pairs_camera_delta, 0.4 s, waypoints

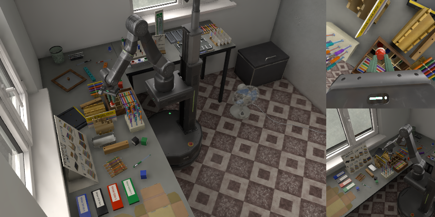R -348 -56 1982, 2 69 72, -92 -27 29, 20. Base. Camera 1514, -2 -69 -72

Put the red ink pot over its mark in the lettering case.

position x=+0 y=+13 z=+4 rotation rx=-0.3 ry=+0.1 rz=+0.0 grip=-7 | base forward=+0 left=+0 turn_left=+0.0
